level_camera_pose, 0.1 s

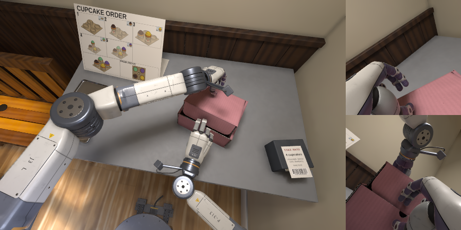R 104 603 250, 32 53 79, 20 -85 49, 35, tips 15 22 124, 24 72 125, 6 72 126, -10 40 66, -21 39 60. L 183 562 408, 31 95 6, -49 21 -85, 32, tips 15 -24 124, 24 -72 125, 6 -71 125, -10 -40 66, -21 -39 59. Base. Camera 710, 0 89 45, 100 0 0
R526651313532553579520415549035t500500500i500500500m500500500r500500500l500500500 L546640352531595506451521415032t500500500i500500500m500500500r500500500l500500500 B500500500

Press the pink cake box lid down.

R526652312532553579520415549036i500499500m500502501 L545642351531595505451521415044t499512502l500500499
